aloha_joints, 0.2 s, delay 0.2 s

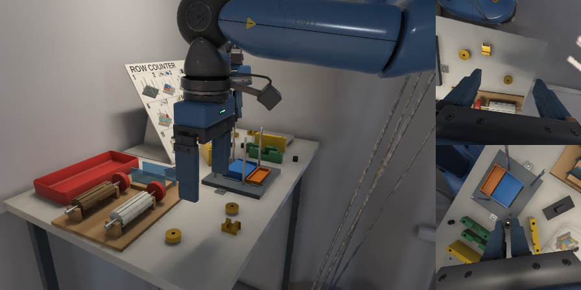R joints -18 10 86 15 -104 66, 436 -41 149, -20 20 -96, 71 70 0, 14. L joints 16 -16 112 0 -96 -15, 328 286 130, 0 0 -100, -3 100 0, 88. Torso joints 831. Base. Camera 129 626 326, 44 -83 -34, -88 -47 2
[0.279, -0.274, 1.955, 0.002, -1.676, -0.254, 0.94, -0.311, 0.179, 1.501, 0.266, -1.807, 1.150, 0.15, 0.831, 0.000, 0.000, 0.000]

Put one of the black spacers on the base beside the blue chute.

[0.280, -0.274, 1.954, 0.002, -1.676, -0.254, 0.94, -0.309, 0.186, 1.361, 0.266, -1.676, 1.112, 0.06, 0.831, 0.000, 0.000, 0.000]
